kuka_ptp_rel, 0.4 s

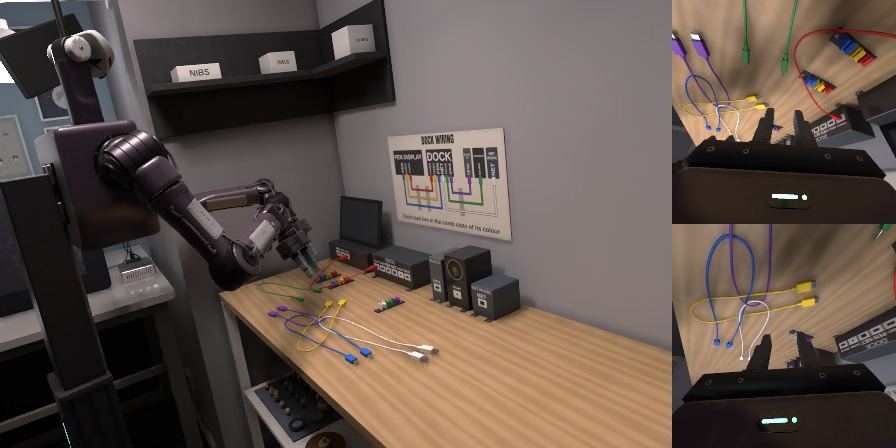R joints 24 15 -42 93 -16 -108 114, 515 -144 136, 23 -47 -85, 90 44 0, 36. L joints 52 10 -39 48 -71 -27 21, 618 7 133, 12 -51 -85, 97 22 0, 28. Torso joints 897. Base. Camera -225 -1213 554, 61 76 -22, 75 -64 -15

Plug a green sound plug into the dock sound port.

R: PTP_REL {A1 -0.10, A2 0.22, A3 -0.49, A4 -0.36, A5 0.16, A6 0.60, A7 0.39}
L: PTP_REL {A1 -0.43, A2 0.03, A3 -0.25, A4 -0.18, A5 0.70, A6 0.19, A7 -0.60}
SET_torso({t1 -35.9})
